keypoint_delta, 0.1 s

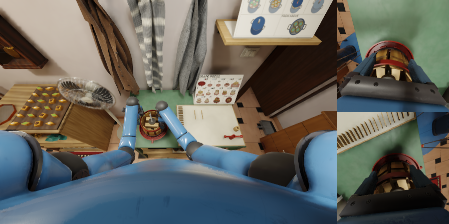R -36 809 363, 2 100 -1, -18 -1 -98, 89. L -226 808 396, -1 100 0, 17 1 99, 89. Base. Head 0 61. Camera 990, 0 87 49, 100 0 0

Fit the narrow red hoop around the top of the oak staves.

R497515500494499498496500507 L503517499503499494504499503 B500500500
